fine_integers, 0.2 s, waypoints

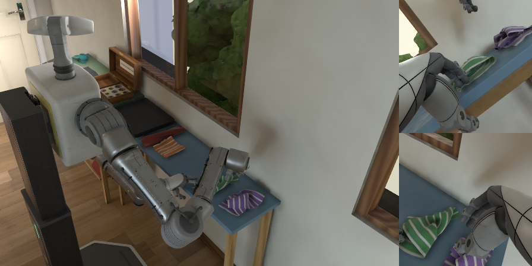R 546 -336 153, -9 33 -94, 97 26 0, 31, tips 15 27 134, 25 75 136, 7 74 135, -11 43 71. L 456 -179 -11, 59 -11 -80, -79 16 -60, 67, tips 12 -10 134, 26 -92 135, 7 -93 136, -11 -44 71. Base. Camera -283 -1148 1137, 52 65 -56, 79 -61 3
54584,-33637,15273,-17305,-22629,-3033,3116,1469,2705,13421,2534,7481,13571,670,7400,13491,-1075,4345,7126,45603,-17893,-1090,-16828,20474,-6763,6672,1192,-987,13384,2611,-9227,13482,679,-9330,13551,-1064,-4371,7104,0,0,0

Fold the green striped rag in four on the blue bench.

54570,-33639,15292,-17303,-22631,-3035,3062,1461,2662,13360,2532,7486,13569,668,7405,13488,-1077,4344,7136,44825,-17828,-1265,-16804,20282,-6867,6374,1156,-973,13392,2607,-9089,13484,678,-8979,13496,-1063,-4371,7113,-2,-8,-5
